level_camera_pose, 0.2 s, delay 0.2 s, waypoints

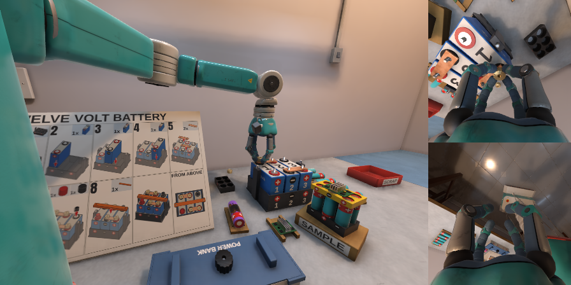R 457 -4 -172, 0 100 0, -99 0 -16, 31, tips 0 -23 124, 22 0 123, 0 22 123, -22 0 123. L 145 158 426, 0 100 0, -96 0 -29, 18, tips 0 15 123, 16 0 123, 0 -16 123, -15 0 123. Base. Head 46 14. Camera 279, 0 25 97, 100 0 0
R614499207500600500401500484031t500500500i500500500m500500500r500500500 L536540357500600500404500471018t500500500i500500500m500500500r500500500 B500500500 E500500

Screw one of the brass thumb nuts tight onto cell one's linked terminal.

Rt500501500i500500501m500501500 L536539356500600500425500434027t500505500i505500500m500495500r495500501 B500500501
